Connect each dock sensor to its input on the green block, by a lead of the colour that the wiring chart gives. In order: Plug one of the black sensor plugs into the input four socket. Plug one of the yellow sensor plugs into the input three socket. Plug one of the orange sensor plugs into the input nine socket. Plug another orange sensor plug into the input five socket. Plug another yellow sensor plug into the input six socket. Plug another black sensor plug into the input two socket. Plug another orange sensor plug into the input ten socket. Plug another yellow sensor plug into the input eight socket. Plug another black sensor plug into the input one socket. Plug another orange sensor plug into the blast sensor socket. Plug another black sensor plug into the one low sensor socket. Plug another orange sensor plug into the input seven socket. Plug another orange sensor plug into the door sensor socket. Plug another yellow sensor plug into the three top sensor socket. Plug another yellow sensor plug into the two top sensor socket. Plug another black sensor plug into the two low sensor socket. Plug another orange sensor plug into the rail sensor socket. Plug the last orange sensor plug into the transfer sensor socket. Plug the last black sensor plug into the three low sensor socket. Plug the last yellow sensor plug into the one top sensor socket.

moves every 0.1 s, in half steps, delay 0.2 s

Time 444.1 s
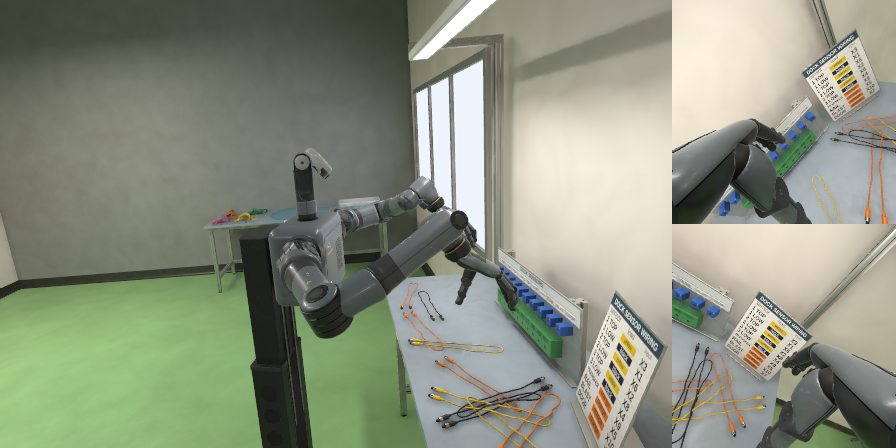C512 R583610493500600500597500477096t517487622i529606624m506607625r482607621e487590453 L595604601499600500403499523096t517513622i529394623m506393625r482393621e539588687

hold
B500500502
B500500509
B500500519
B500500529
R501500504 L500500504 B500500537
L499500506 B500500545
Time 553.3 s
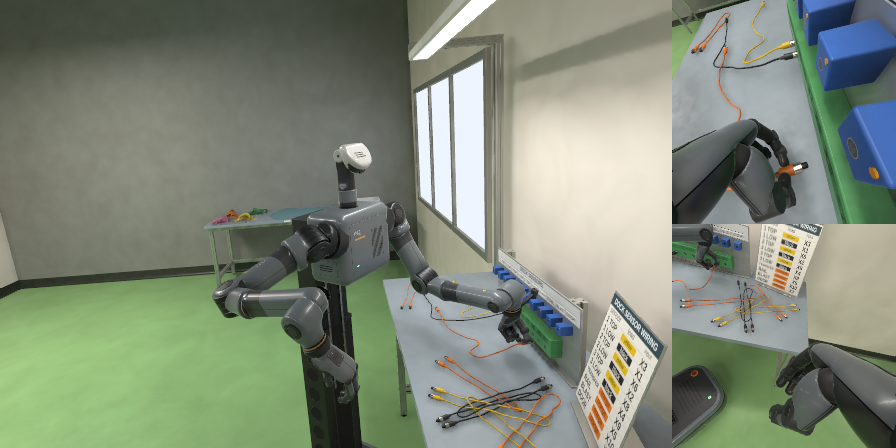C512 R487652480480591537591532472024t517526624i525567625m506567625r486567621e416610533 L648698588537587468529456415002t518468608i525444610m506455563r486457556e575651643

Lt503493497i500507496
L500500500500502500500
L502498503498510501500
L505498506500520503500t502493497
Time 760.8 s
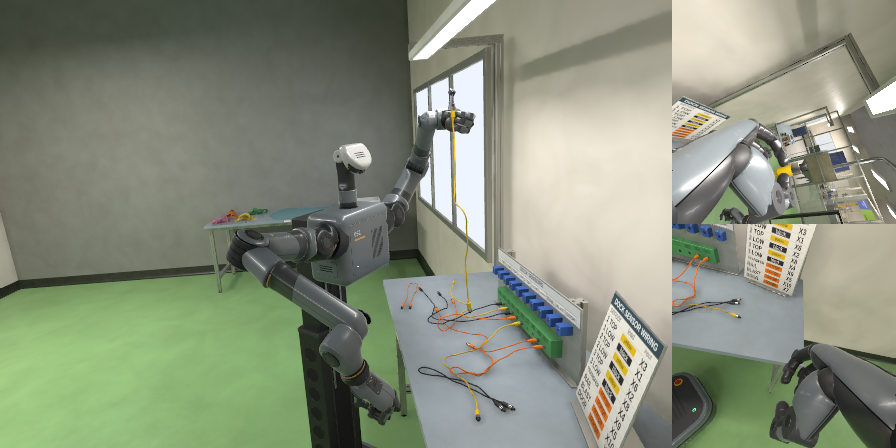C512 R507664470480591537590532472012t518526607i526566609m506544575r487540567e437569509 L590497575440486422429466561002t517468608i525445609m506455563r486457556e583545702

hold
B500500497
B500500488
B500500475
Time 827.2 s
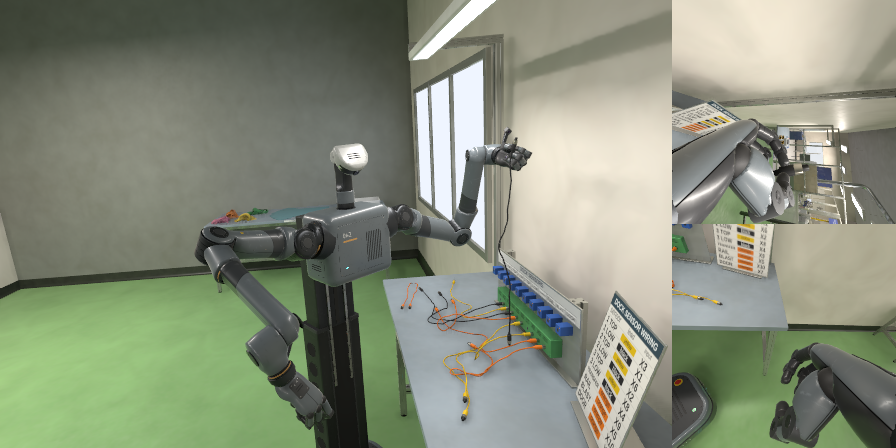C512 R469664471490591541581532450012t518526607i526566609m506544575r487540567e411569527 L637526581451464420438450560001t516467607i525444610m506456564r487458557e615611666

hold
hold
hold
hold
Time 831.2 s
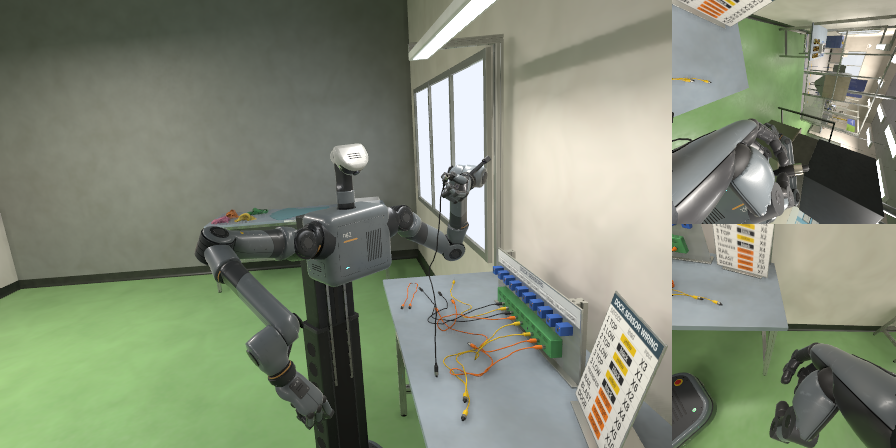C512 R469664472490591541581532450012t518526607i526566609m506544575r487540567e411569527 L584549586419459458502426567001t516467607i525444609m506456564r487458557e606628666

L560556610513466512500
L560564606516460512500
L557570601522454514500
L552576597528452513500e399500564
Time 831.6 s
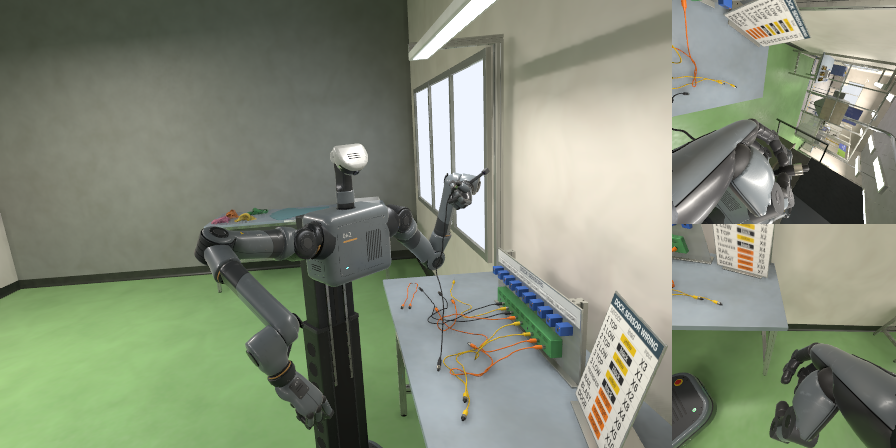C512 R469664471490591541581532450012t518526607i526566609m506544575r487540567e411569527 L598560609435455439497421561001t516467607i525444610m506456564r487458557e587639677

L549578595530452513500e386476582
L549580592533452513500e385464576
L545584589536452512500e392456564
L542586587537454511500e406462544
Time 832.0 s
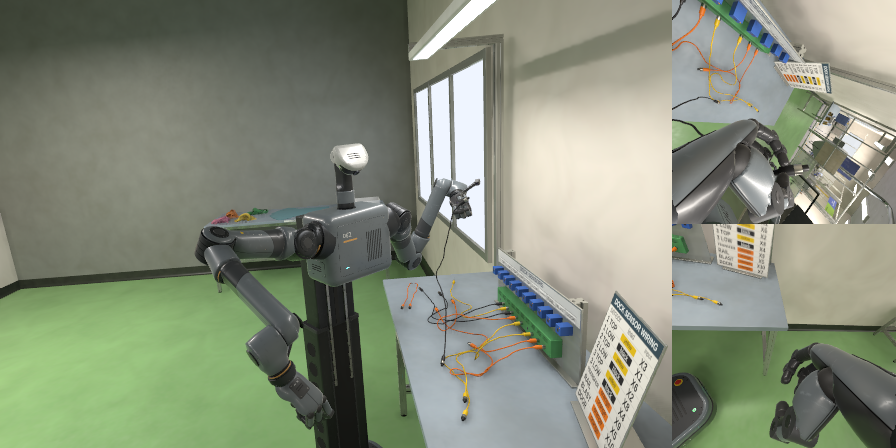C512 R469664471490591541581532450012t518526607i526566609m506544575r487540567e411569527 L611577630466464413487410542001t516467607i525444610m506456564r487458557e564640691

L540588583539458512500e428474523
L539592577540460513500e444482511
L536596572542464511500
L531600568543468513500
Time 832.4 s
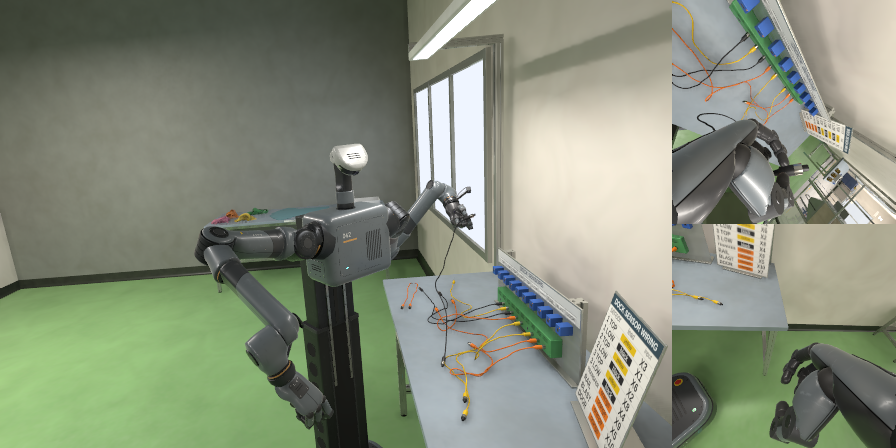C512 R469664472490591541581532450012t518526607i526566609m506544575r487540567e411569527 L621596649501488401485402511001t516467607i525444610m506456564r487458557e544632701

L527604563545470514500
L525608556546474515500
L517612548545478517500e482490504
L511618541544480518500e489504494
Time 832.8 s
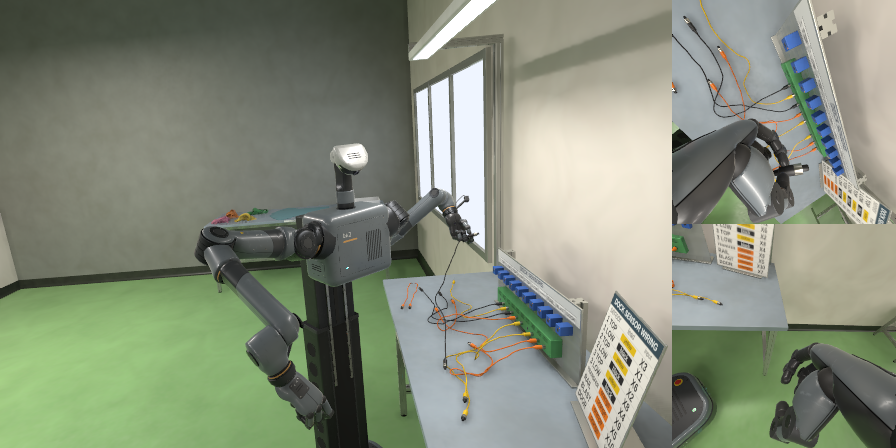C512 R469664472490591541581532450012t518526607i526566609m506544575r487540567e411569527 L628619664524521405496403478001t516467607i525444610m506456564r487458557e535628702

L506620535544482518500e492504494
L501622526546484519500e494496501
L498626519545484517500e498496503
L501628516543486513500e506502502
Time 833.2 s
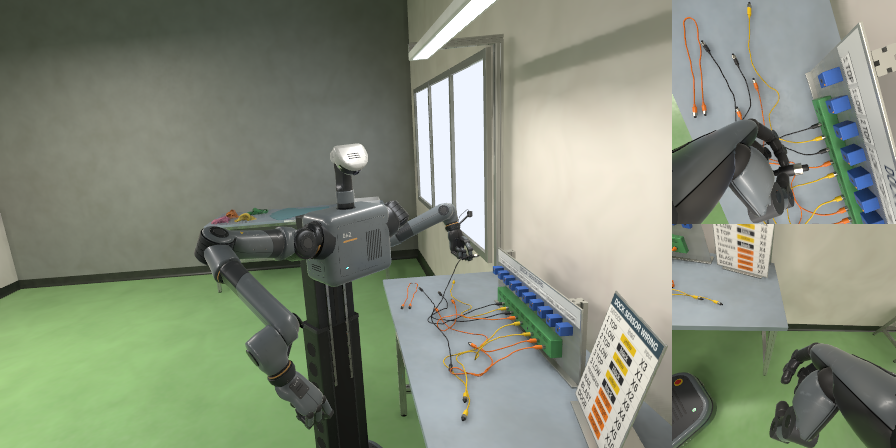C512 R469664471490591541581532450012t518526607i526566609m506544575r487540567e411569527 L631646675532553421513415448001t516467607i525444610m506456564r487458557e532627702

L510628510541488509500e518522489
L525624504540490503500e532544471
L548610496537492498500
L564592491529494494500
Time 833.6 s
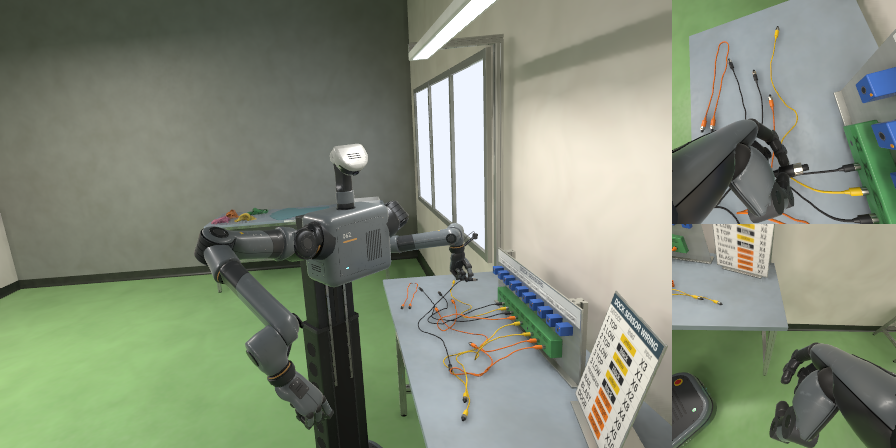C512 R469664472490591541581532450012t518526607i526566609m506544575r487540567e411569527 L631674681532578445527437427000t516467607i525444609m506456564r487458557e533629702

L567564491520496493500
L562538491514498495500
L552520494
L541510496502500497500
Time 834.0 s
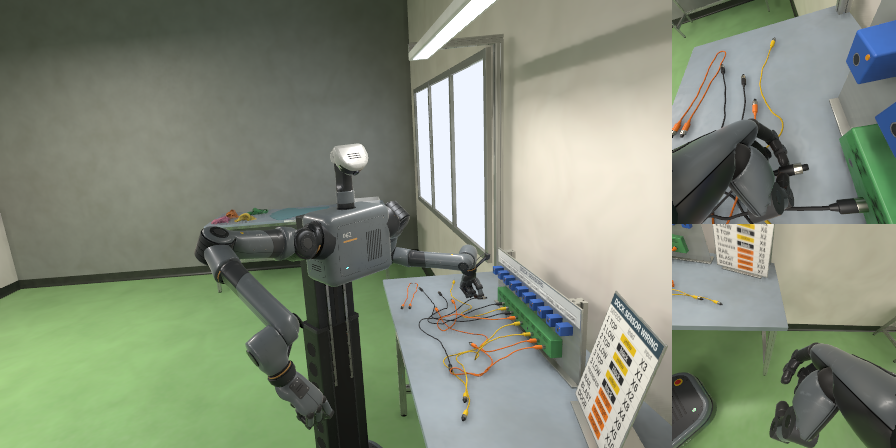C512 R469664471490591541581532450012t518526607i526566609m506544575r487540567e411569527 L642694681535587465529454416000t516467607i525444609m506456564r487458557e545637696

L522502497
hold
hold
hold
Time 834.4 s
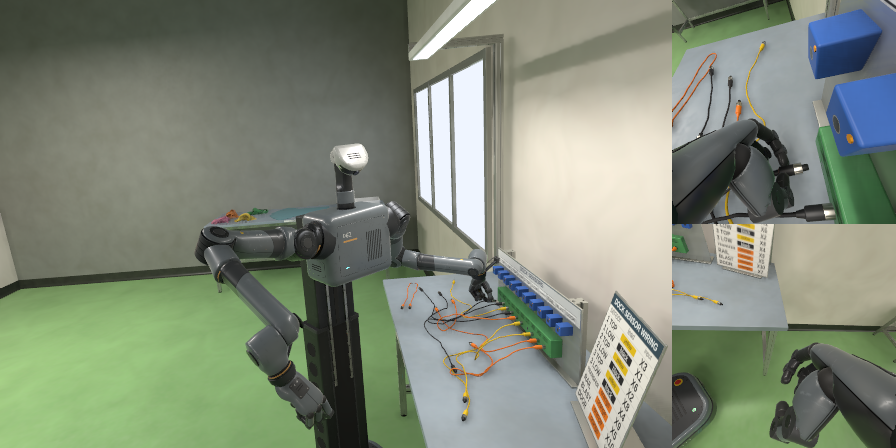C512 R469664471490591541581532450012t518526607i526566609m506544575r487540567e411569527 L651697681536587467529456415001t516467607i525444610m506456564r487458557e553639694

hold
hold
hold
hold
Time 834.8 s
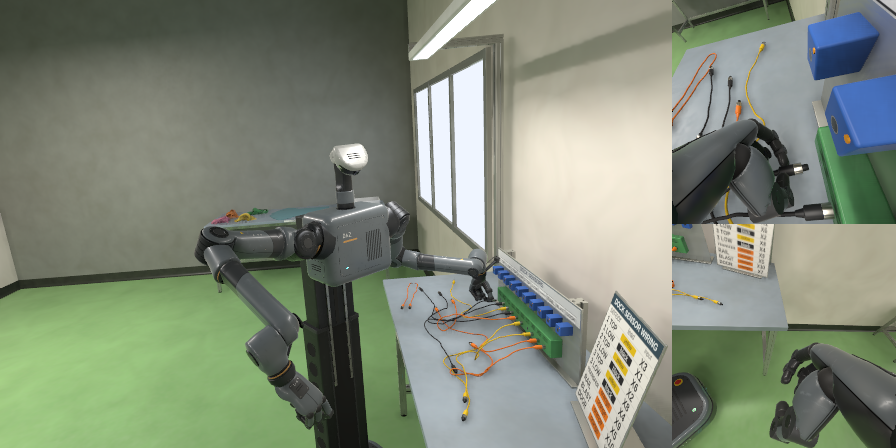C512 R469664471490591541581532450012t518526607i526566609m506544575r487540567e411569527 L651697681537587467529456415001t516467607i525444610m506456564r487458557e553639694

hold
hold
hold
hold
hold
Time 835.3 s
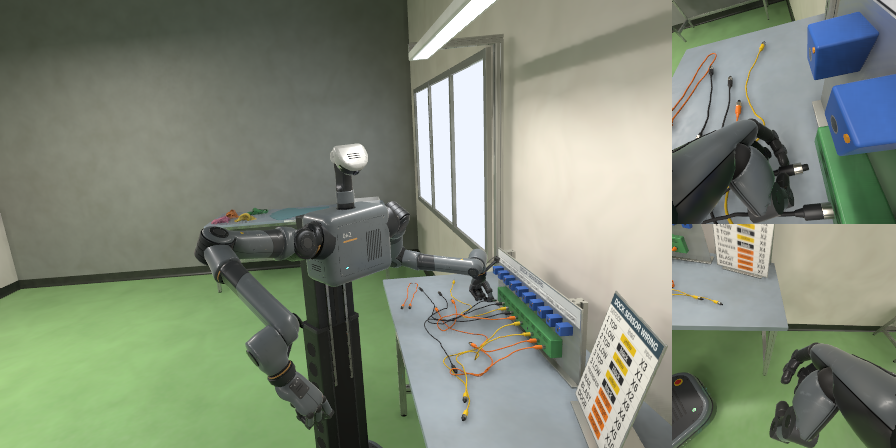C512 R469664471490591541581532450012t518526607i526566609m506544575r487540567e411569527 L651697681537587467529456415001t516467607i525444610m506456564r487458557e553639694

L510498503501506498500
L519496504500512497500
L519498502
L517498500
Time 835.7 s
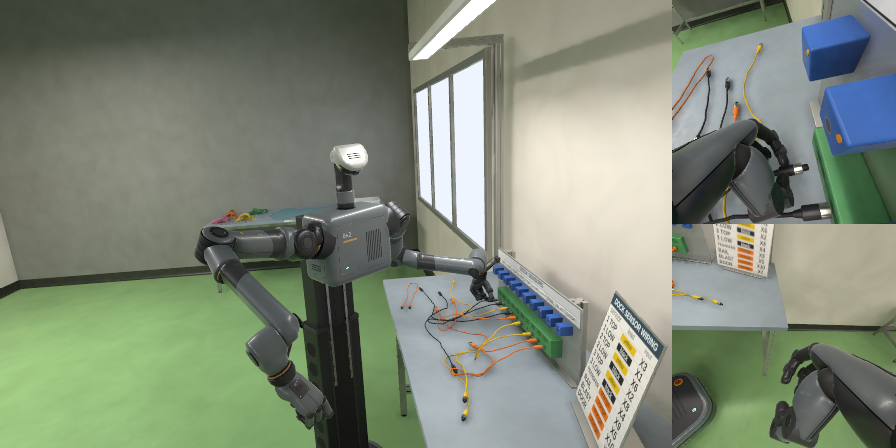C512 R469664471490591541581532450012t518526607i526566609m506544575r487540567e411569527 L652697681536587467526456414001t516467607i525444610m506456564r487458557e553639694

L514498501
L512500501
L510500500
hold
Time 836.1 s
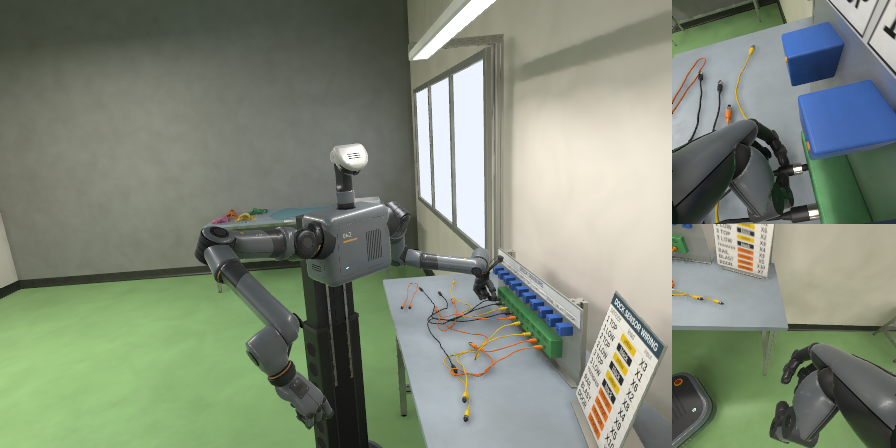C512 R469664471490591541581532450012t518526607i526566609m506544575r487540567e411569527 L655697681536587465524456413000t516467607i525444609m506456564r487458557e556638694

hold
hold
hold
hold
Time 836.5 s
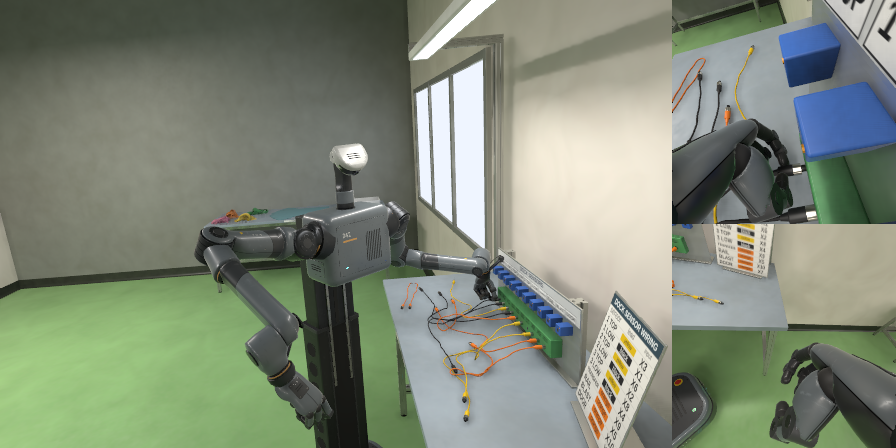C512 R469664472490591541581532450012t518526607i526566609m506544575r487540567e411569527 L656697681536587465524456413000t515467607i525444609m506456564r487458557e557638694

hold
hold
hold
hold
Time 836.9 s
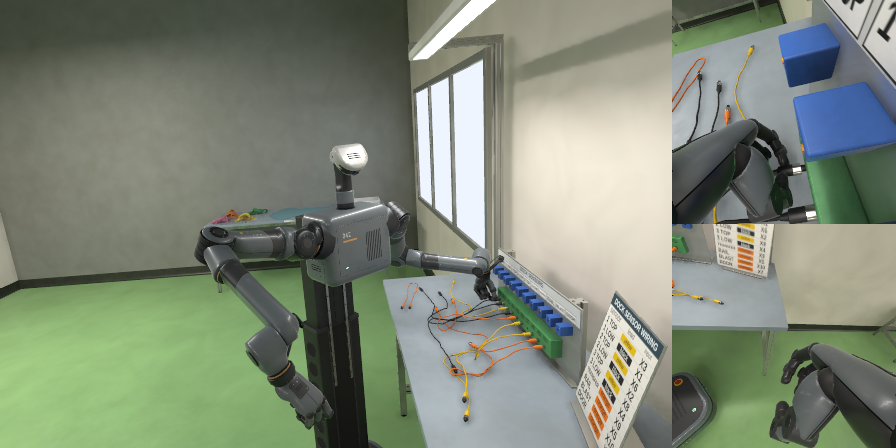C512 R469664471490591541581532450012t518526607i526566609m506544575r487540567e411569527 L656697681536587465524456413000t515467607i525444609m506456564r487458557e557638694

hold
hold
hold
hold
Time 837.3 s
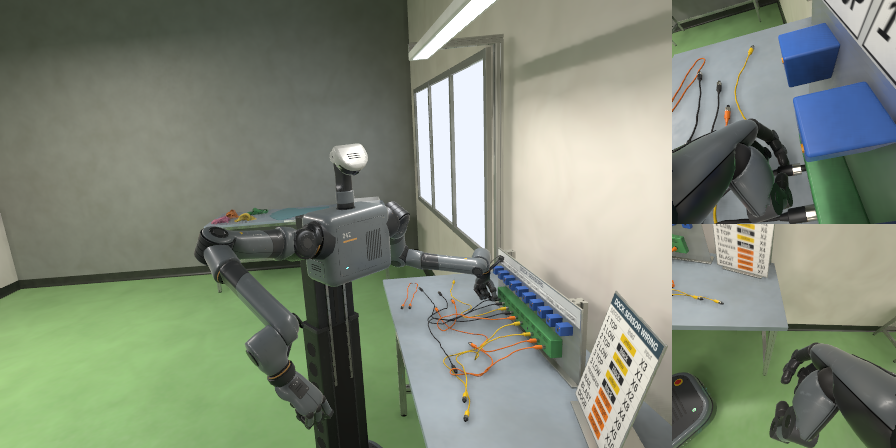C512 R469664472490591541581532450012t518526607i526566609m506544575r487540567e411569527 L656697681536587465524456413000t515467607i525444609m506456564r487458557e557638694

hold
hold
hold
hold
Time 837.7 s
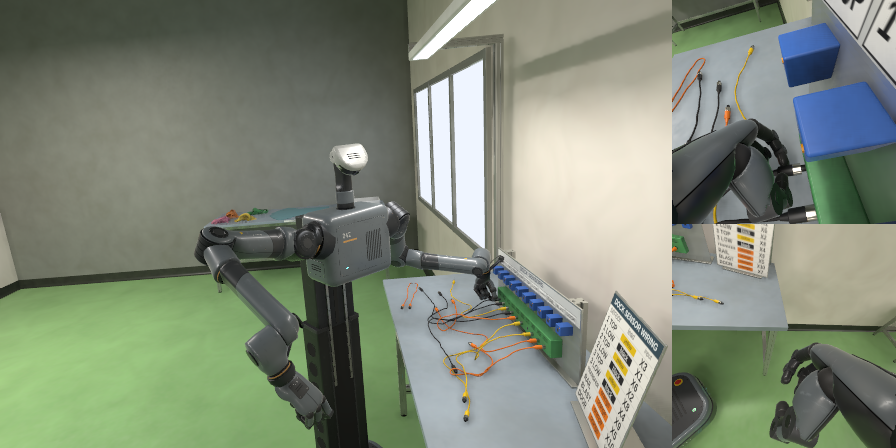C512 R469664472490591541581532450012t518526607i526566609m506544575r487540567e411569527 L656697681536587465524456413000t515467607i525444609m506456564r487458557e557638694

hold
hold
Lt505487495i499513492m500499500r500499499
hold
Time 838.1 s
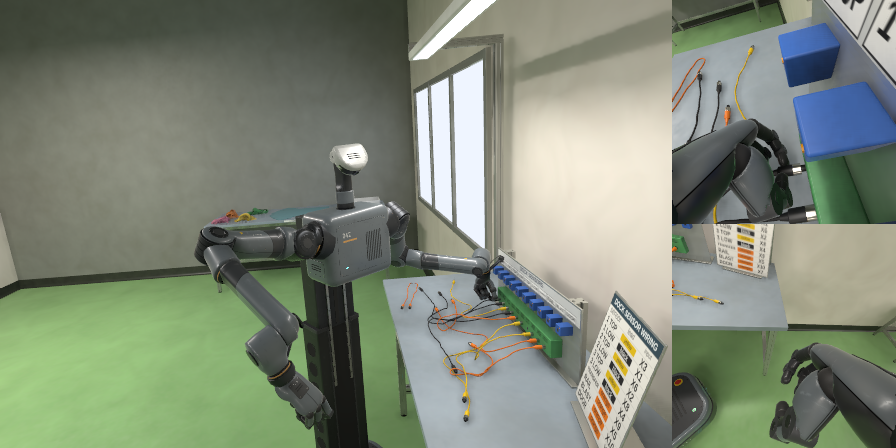C512 R469664472490591541581532450012t518526607i526566609m506544575r487540567e411569527 L656697681536587465524456413000t515467607i525444609m506456564r487458557e557638694

L504498498500500497500t506482491i499518487r500499500
L504496495500500493500t507478488i499521484e494496505
L506496492500500490500i499522483
L510494490500502490500t506478487
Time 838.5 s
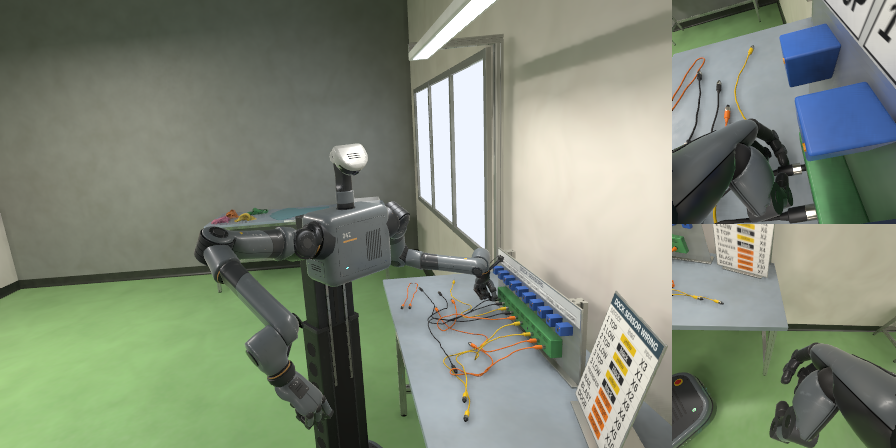C512 R469664471490591541581532450012t518526607i526566609m506544575r487540567e411569527 L656696681537586465523455414000t515466607i525444610m506455564r486457556e557638694

L516492489500502487500i498523482
L518490489499500484500
L521490486500502487500
R500502497 L521490486
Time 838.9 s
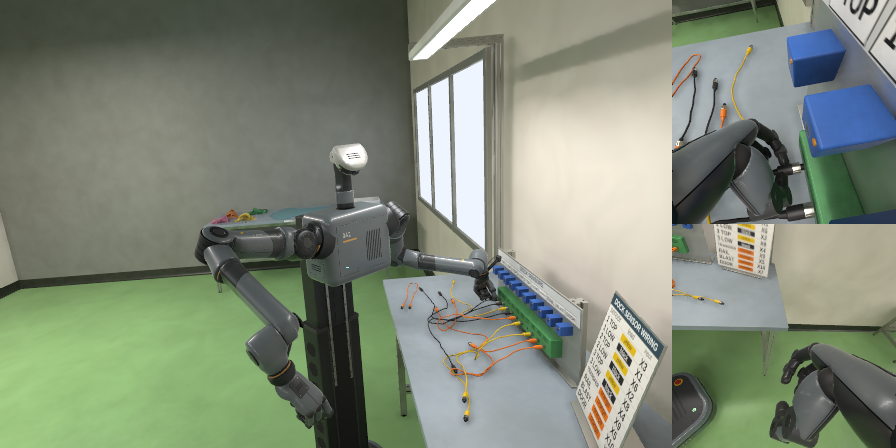C512 R469664472490591541581532450012t518526607i526566609m506544575r487540567e411569527 L657696681543583466520454413000t514465607i525443611m506455564r486457557e554638695

R500502497 L518492486
L518492486
hold
R502502497
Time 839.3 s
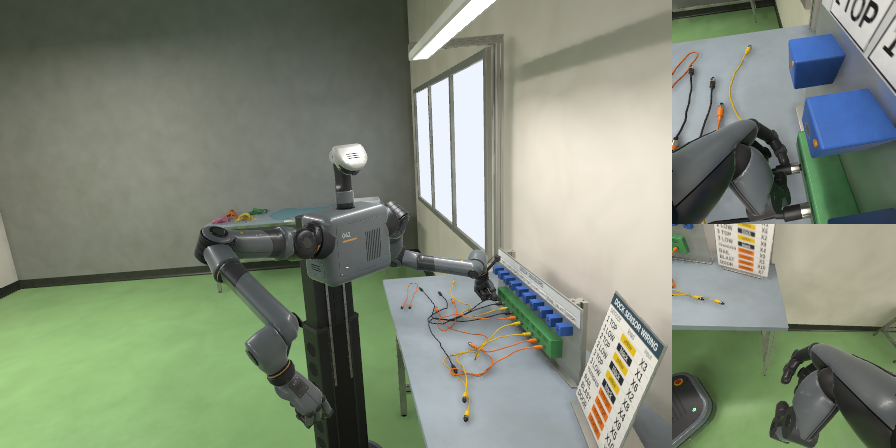C512 R469664472490591541581532450012t518526607i526566609m506544575r487540567e411569527 L657696681546582466519454413000t514464607i525442611m506455564r486457557e553639694

hold
hold
hold
R502502497
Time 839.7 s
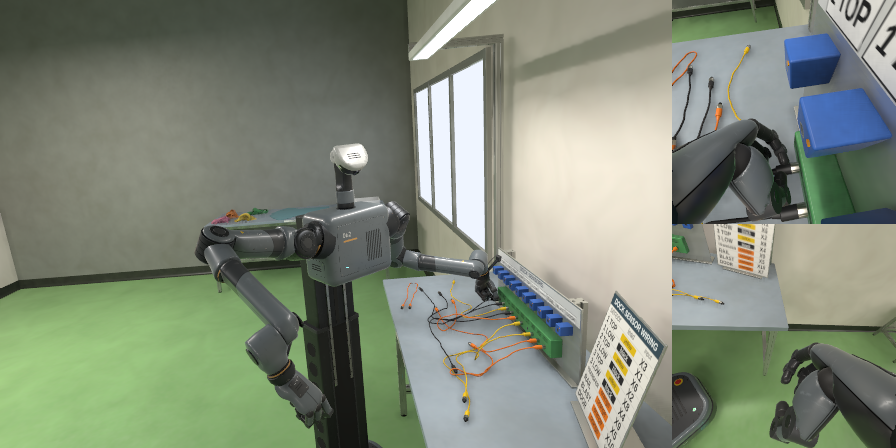C512 R469664472490591541581532450012t518526607i526566609m506544575r487540567e411569527 L658696681546582466519454414000t514464607i525442611m506455564r486457557e554639694

L511492486
hold
L510492487
R504502495 L510492487500502497500
hold
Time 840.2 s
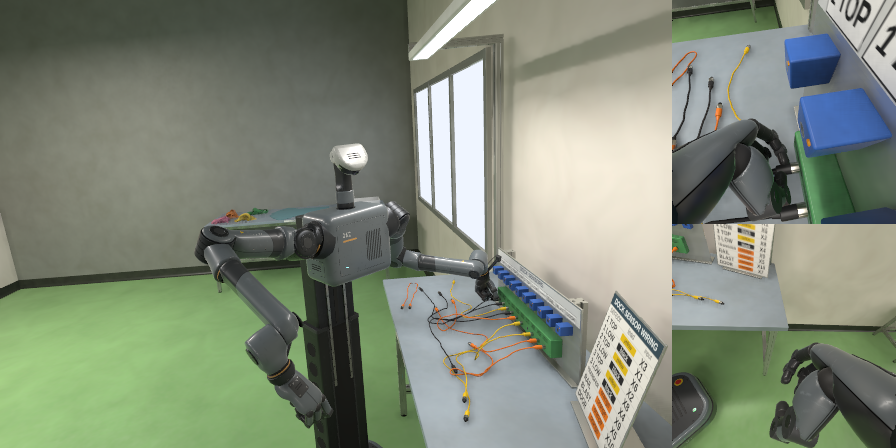C512 R469664472490591541581532450012t518526607i526566609m506544575r487540567e411569527 L658696681546582466519454413000t514464607i525442611m506455564r486457557e554639694

hold
hold
hold
hold
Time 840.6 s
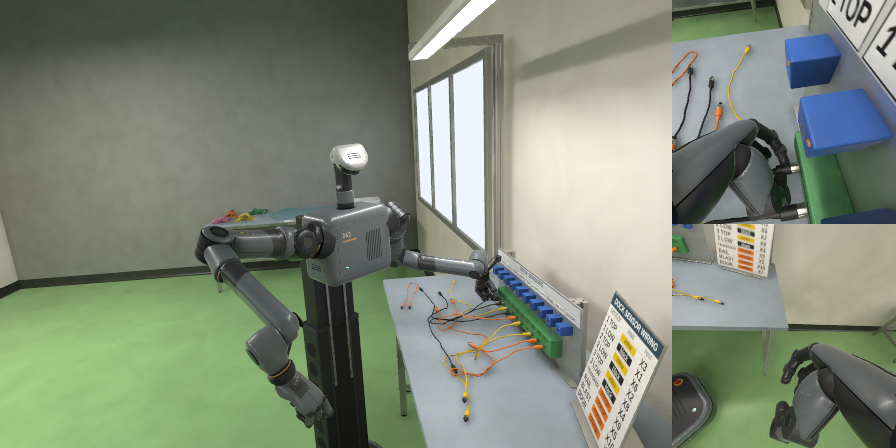C512 R469664472490591541581532450012t518526607i526566609m506544575r487540567e411569527 L658696681546582466519454414000t514464607i525442611m506455564r486457557e554639694

L505496494t504489495i499514492
L501500498t500501500i500501500
L501500498i500499500
L500500497t500502500i500498500
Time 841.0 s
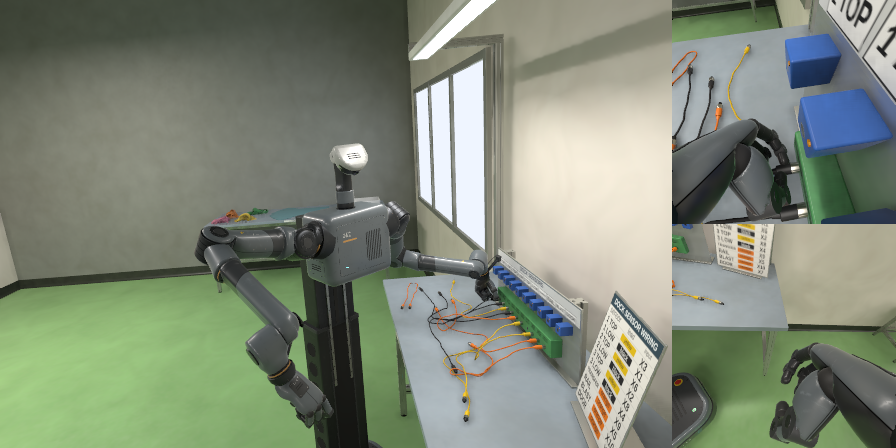C512 R469664472490591541581532450012t518526607i526566609m506544575r487540567e411569527 L658696681546582466519453414000t514464607i525442611m506455564r486457557e554639694

L489494502t500502500i500498500
L476486505t500503500i500498500
R500500500 L464472505500504500500t501509501i501492498m500501504r500501504
R500500500 L456462505500510500500t503507501i501494498m500501507r500502506e458476523
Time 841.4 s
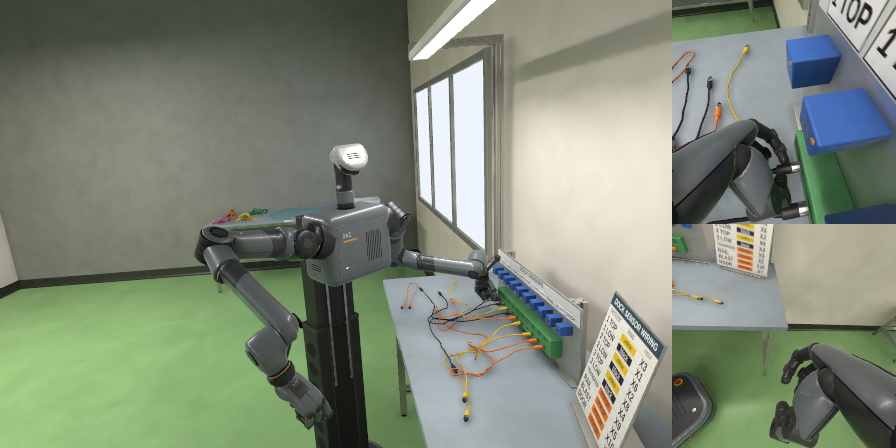C512 R469664471490591541580532450012t518526607i526566609m506544575r487540567e411569527 L658695681546581465517453413002t514466607i525439612m506455564r486457557e552639694

L459470504501522498500m500501507r500502507e458466529
L468484503503538500500i500500499m500500506r500501505
L468494503504552501500m500500504r500501504
R500500500 L463494502503560500500t501500500m500500503e454458525
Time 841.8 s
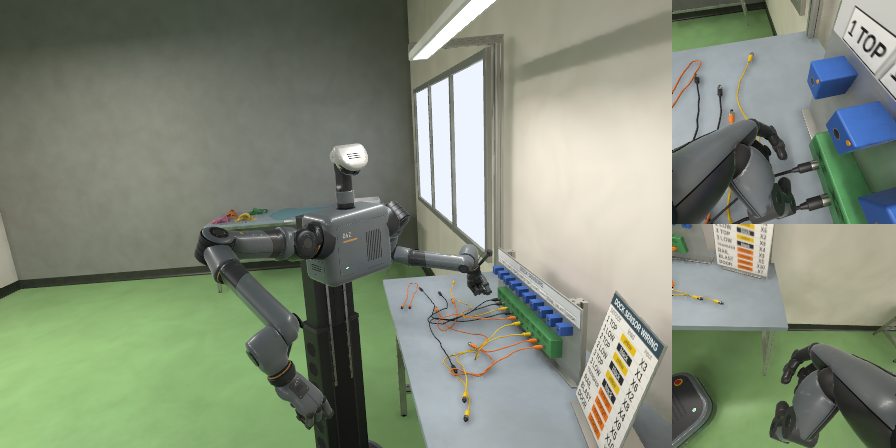C512 R469664471490591541581532450012t518526607i526566609m506544575r487540567e411569527 L649689682544581462510454412012t516473608i526433610m506457570r487459563e543634699

L460496493503564500500e449484501
L463496482504564498500e450506483
L469496471504564495500e462516477
L475500464502564497500e474520475
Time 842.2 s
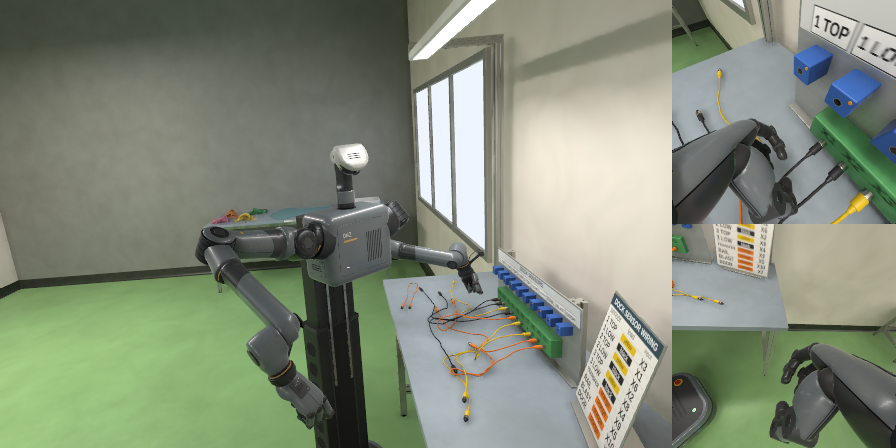C512 R469664472490591541581532450012t518526607i526566609m506544575r487540567e411570527 L641688681524583449472456415012t517473608i526433609m506457574r487460566e534627703

L481500458504566498500e490516483
R502498501 L487500458504566495500e500510490
L489500454501564496500e511498506
L488500453502564497500
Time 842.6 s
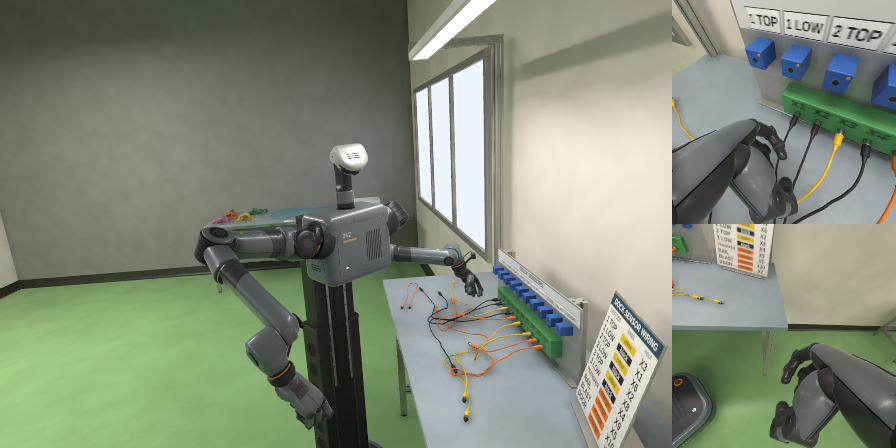C512 R469664471490591541581532450012t518526607i526566609m506544575r487540567e411569527 L634687673500584446434459437012t517473608i526433609m506457575r487460566e528630698

L488500453502564497500
L491500453501564496500
L492500451499564494500
L493500450499564494500
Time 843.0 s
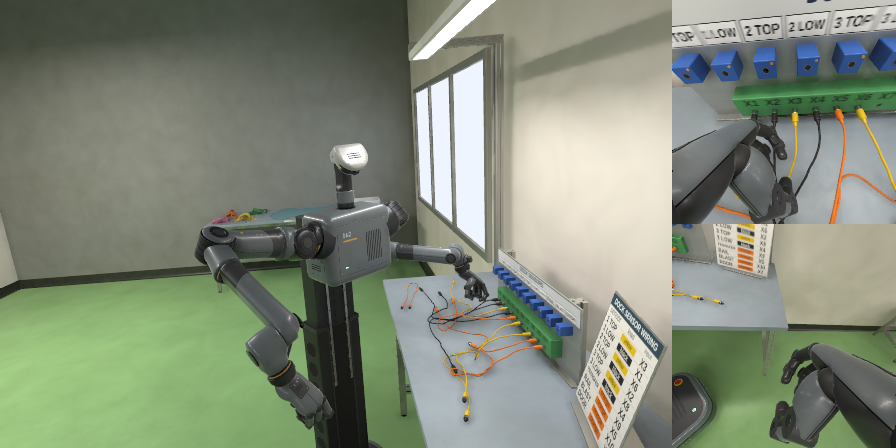C512 R469664471490591541581532450012t518526607i526566609m506544575r487540567e411569527 L631688663477585453411462475012t517473608i526433609m506457575r487460566e532628702

L493500450498564496500
L493500450498566496500
L493500450498564496500
L493500450498564496500
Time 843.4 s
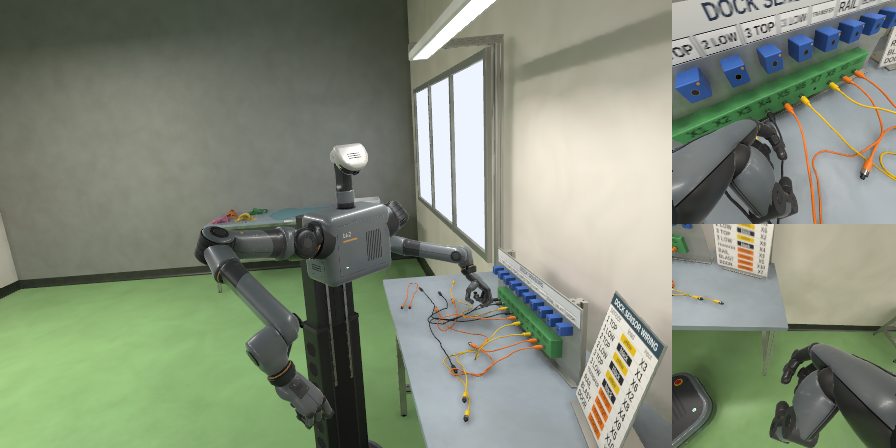C512 R469664472490591541581532450012t518526607i526566609m506544575r487540567e411569527 L628688653460586468409465520012t517473608i526433609m506457575r487460566e543624707

L493500450498564496500
L491502448498564496500
L491500448497564498500
L491500448497564498500
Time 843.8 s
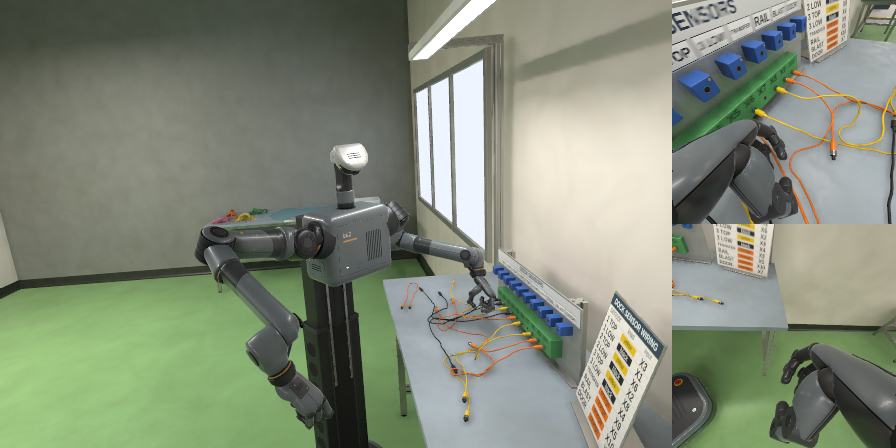C512 R469664472490591541581532450012t518526607i526566609m506544575r487540567e411569527 L626688642452587489428468562012t517473608i526433609m506457575r487460566e557622707

L491502448496564499500
L491504448496564499500
L491504448496564499500
L489504449496564499500
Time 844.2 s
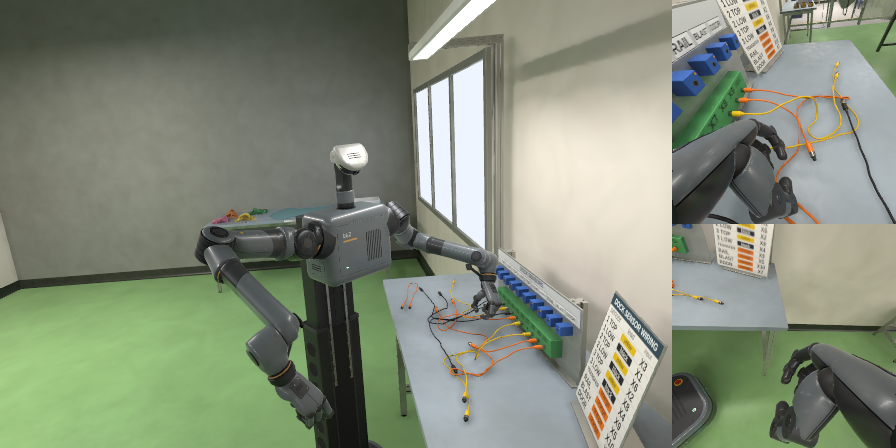C512 R469664472490591541581532450012t518526607i526566609m506544575r487540567e411569527 L624689632453587510466471589012t517473608i526433609m506457575r487460566e572623703

L489504449496564499500
L489506452497562500500
L489508452496562502500
L487510450496564502500
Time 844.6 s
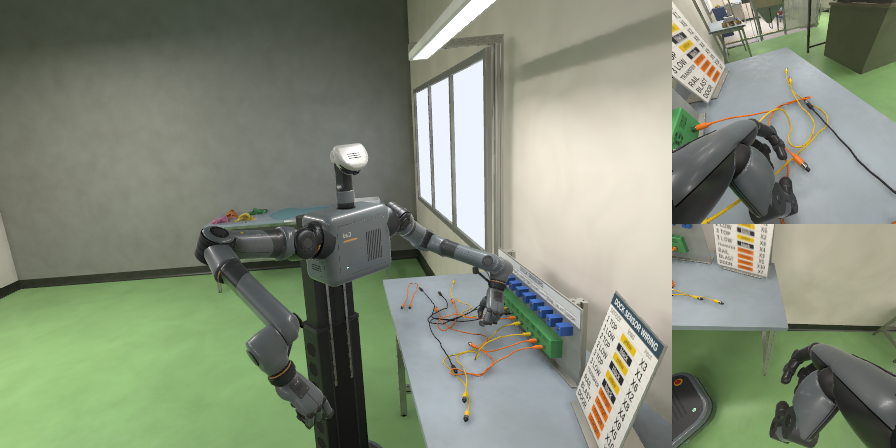C512 R469664471490591541581532450012t518526607i526566609m506544575r487540567e411569527 L622690621463588529512474596012t517473608i526433609m506457575r487460566e587624694

L488516453496564502500e552508434
L490522457496562502500
L491526466498560503500
L492530474499554502500
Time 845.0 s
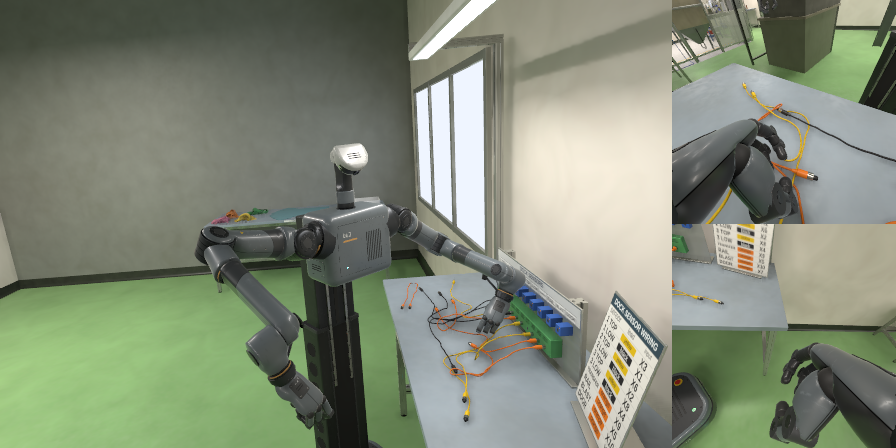C512 R469664471489591541581532450012t518526607i526566609m506544575r487540567e411569527 L620693611478589541556477579012t517473608i526433609m506457575r487460566e599626680

L493534482499540502500
L495534486499528502500
L499522492500516500500
hold
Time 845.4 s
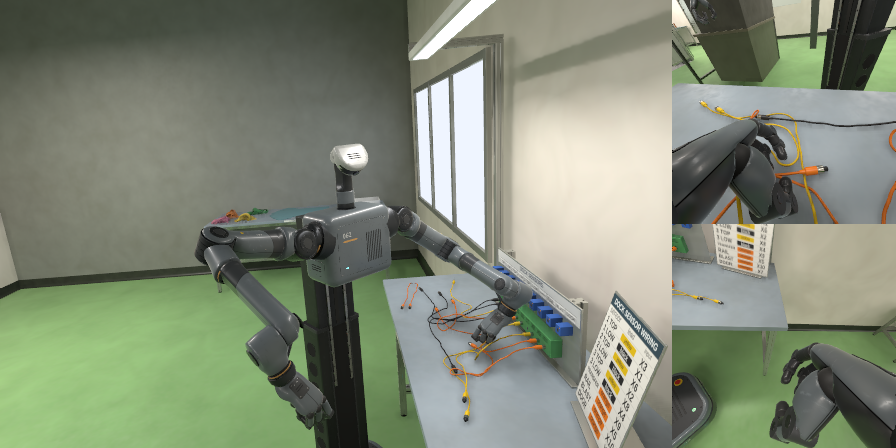C512 R469664471490591541581532450012t518526607i526566609m506544575r487540567e411569527 L619699605493589545583480552012t517473608i526433609m506457575r487460566e604629667

hold
L499500502
hold
hold
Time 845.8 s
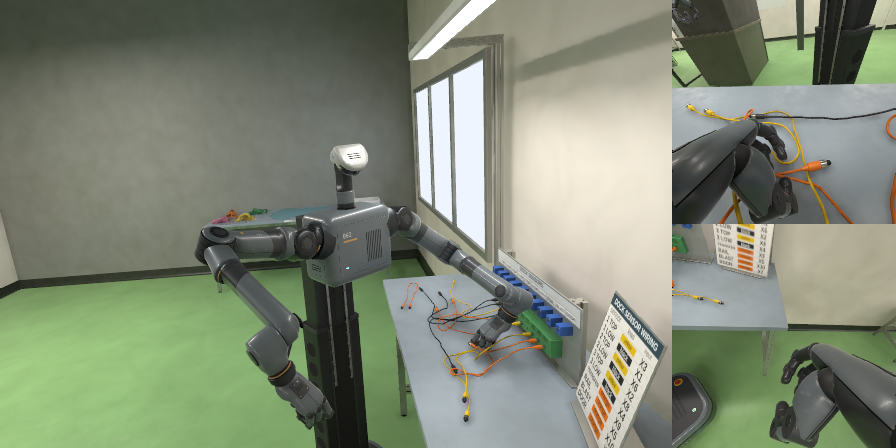C512 R469664471490591541581532450012t518526607i526566609m506544575r487540567e411569527 L619702604496589546587480545012t517473608i526433609m506457575r487460566e605631664

hold
hold
hold
hold
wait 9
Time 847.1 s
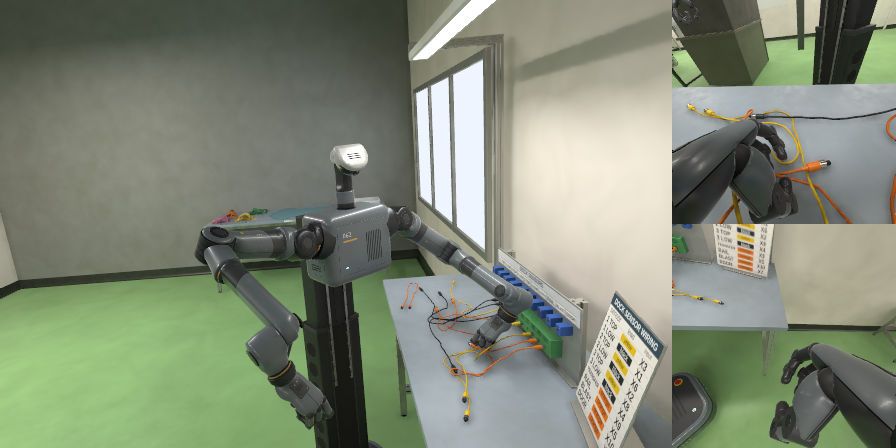C512 R469664471490591541581532450012t518526607i526566609m506544575r487540567e411569527 L619702604496589546587480546012t517473608i526433609m506457575r487460566e605631664

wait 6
L486516529
L472532557500504500500
L471540558
L479540544498502499500
L489536524
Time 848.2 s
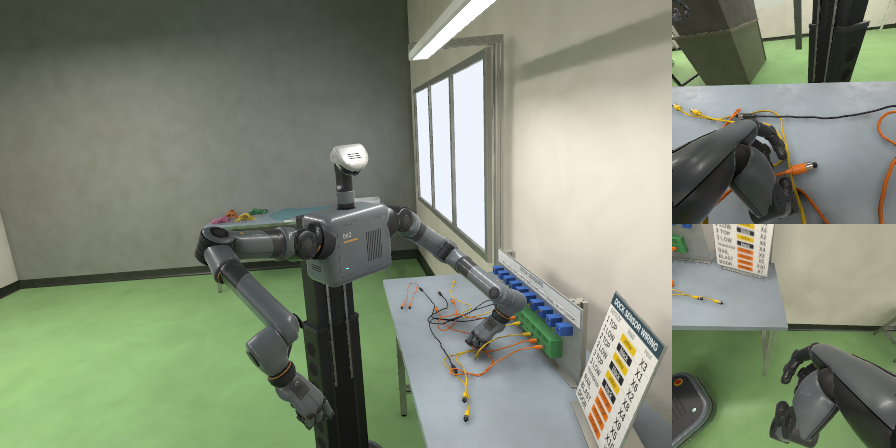C512 R469664471490591541581532450012t518526607i526566609m506544575r487540567e411569527 L615707612497589546587480544012t517473608i526433609m506457575r487460566e603630669

L498528506500502500500
L500514497
hold
L500508500m500499501
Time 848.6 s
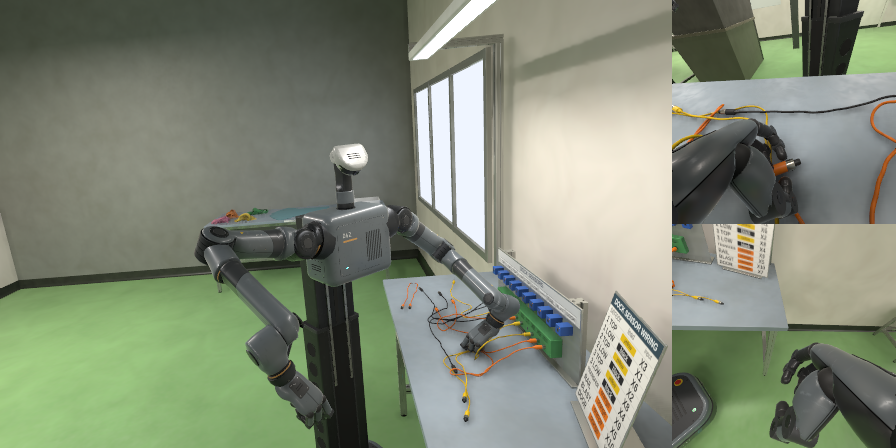C512 R469664472490591541581532450012t518526607i526566609m506544575r487540567e411569527 L613713616498589545588480543011t517473608i526434608m506457574r487460566e600631673

Lr500499502
Li500499501
hold
Li500499502
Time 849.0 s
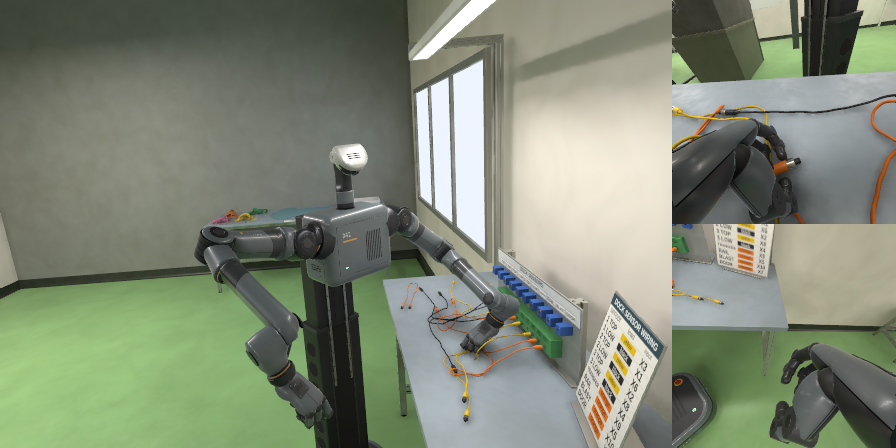C512 R469664472490591541581532450012t518526607i526566609m506544575r487540567e411569527 L613713616498590545588481544011t517473608i526434608m506456575r487460566e600631673

Lr500498502
hold
hold
hold
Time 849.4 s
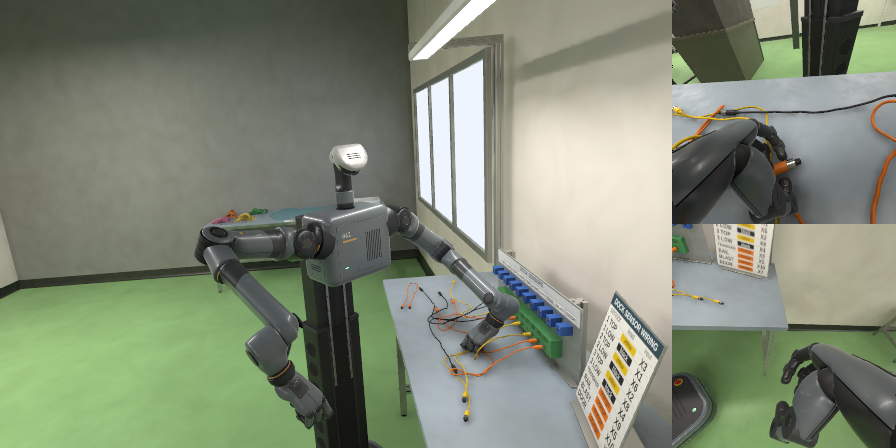C512 R469664472490591541581532450012t518526607i526566609m506544575r487540567e411569527 L613713616498590544588481544011t517473608i526435609m506456575r487460567e600631673

hold
hold
Li500498502
hold
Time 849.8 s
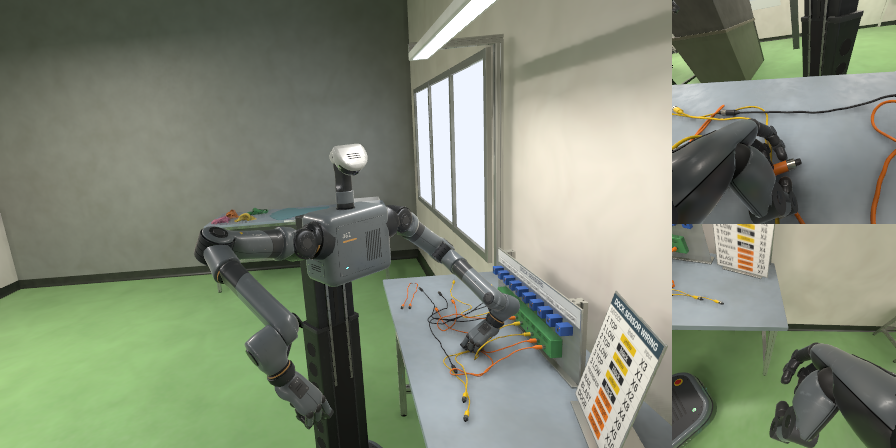C512 R469664472490591541581532450012t518526607i526566609m506544575r487540567e411569527 L613713616498590544588481544012t517473608i526435609m506456575r487459567e600631673

hold
Li500497501r500500501
hold
hold
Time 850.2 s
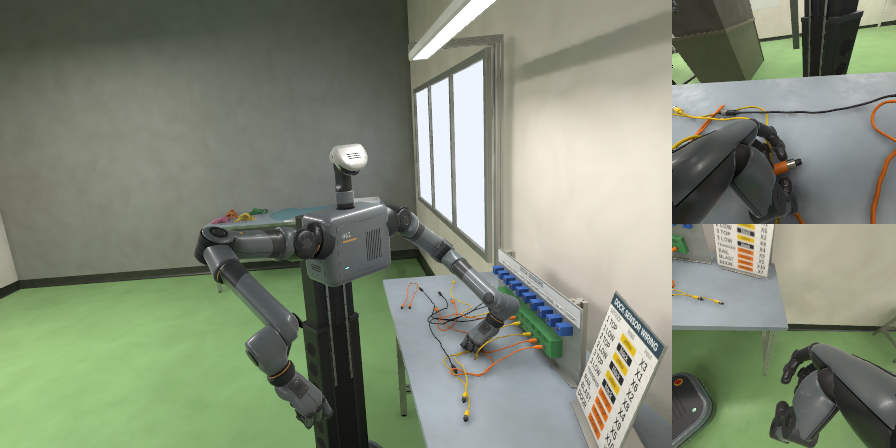C512 R469664472490591541581532450012t518526607i526566609m506544575r487540567e411569527 L613713616498590544588481544012t517473608i526435609m506456575r487459567e600631673

hold
hold
hold
Lm500501500
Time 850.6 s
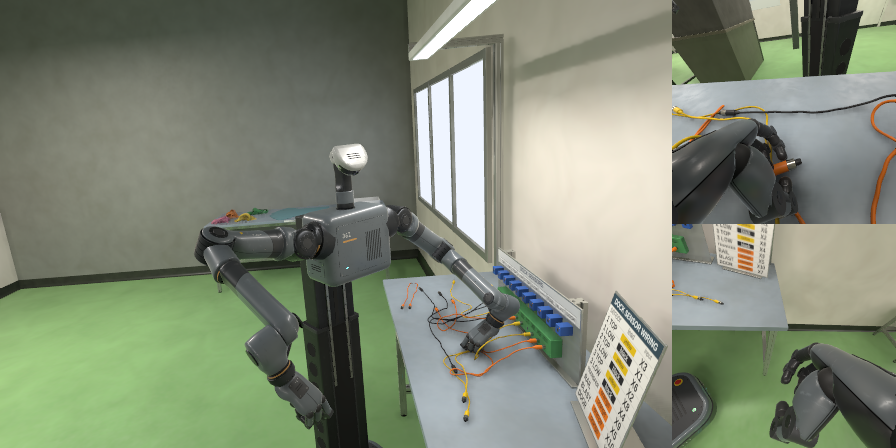C512 R469664472490591541581532450012t518526607i526566609m506544575r487540567e411569527 L613713616498590544588481543012t517473608i526434609m506456575r487460567e600631673

Li500497502
Lt500498500i500499502
L498504499503496500500t500495500i500504501r500500499
L498500499503492500500i500505500
